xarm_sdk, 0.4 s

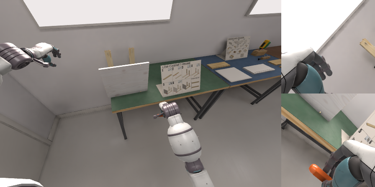R 587 -174 825, 2 -22 -97, 99 13 -1, 16, tips 22 40 153, 33 78 155, 9 75 154. L 728 590 1213, 51 27 -82, -85 4 -52, 46, tips 21 -25 153, 34 -91 155, 9 -91 155. Base. Head 2 46. Camera 127 3 1536, 70 3 -72, 4 -100 0
right.set_servo_cartesian([587.2, -173.8, 824.9, -179.7, 12.9, 97.6])
right.set_gripper_position(111)
right.move_thumb(21.5, 40.4, 152.8)
right.move_index(33.2, 77.9, 154.5)
right.move_middle(9.3, 74.9, 154.0)
left.set_servo_cartesian([728.3, 590.4, 1213.3, -147.3, 14.4, -83.6])
left.set_gripper_position(326)
left.move_thumb(20.7, -25.4, 152.9)
left.move_index(34.1, -91.3, 154.7)
left.move_middle(8.8, -91.4, 154.7)
base.move(0.0, 0.0, 0.0)
head.move(2.1, 45.9)

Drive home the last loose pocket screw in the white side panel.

right.set_servo_cartesian([598.7, -147.4, 832.5, -180.8, 15.5, 114.5])
right.set_gripper_position(6)
right.move_thumb(24.5, 61.4, 145.8)
right.move_index(31.4, 64.9, 150.7)
right.move_middle(8.2, 66.7, 150.0)
left.set_servo_cartesian([755.2, 496.7, 1212.3, -146.3, 9.8, -83.3])
left.set_gripper_position(327)
left.move_thumb(20.9, -25.1, 153.0)
base.move(0.0, -0.1, 0.0)
